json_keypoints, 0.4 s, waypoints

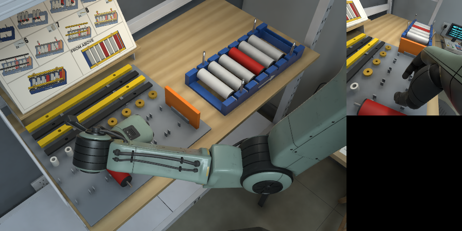R 316 450 87, 30 19 -94, 57 -82 2, 23, tips 20 26 148, 20 85 150, 8 53 89, -13 48 80. Base. Camera -195 378 855, 60 -7 -80, -12 -99 -1
{"arm": {"points": [280.6, 427.8, 199.3, 303.8, 468.3, 86.6, 328.6, 432.6, 87.3], "thumb": [19.7, 26.5, 148.4], "index": [19.8, 85.4, 150.2], "middle": [7.7, 52.6, 89.0], "ring": [-13.5, 48.1, 79.6]}, "base": [0.0, 0.0, 0.000]}

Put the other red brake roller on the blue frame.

{"arm": {"points": [245.6, 478.6, 184.9, 266.4, 520.1, 72.1, 292.1, 484.5, 72.3], "thumb": [20.0, 26.5, 148.4], "index": [19.7, 85.0, 150.2], "middle": [7.7, 52.9, 89.1], "ring": [-13.5, 48.1, 79.7]}}
